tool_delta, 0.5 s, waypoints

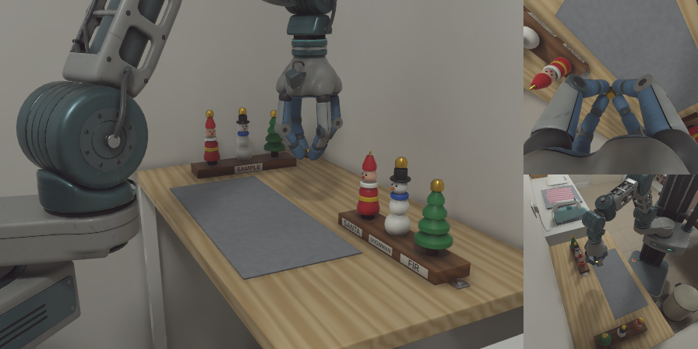R 77 235 906, 0 100 0, -43 0 90, 14, tips 0 -16 157, 16 0 158, 0 17 158, -17 0 157. Camera 370, -1 30 95, 100 2 0

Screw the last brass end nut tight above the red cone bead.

R452436465500500398486t500505498i492500497m500492497r506500497
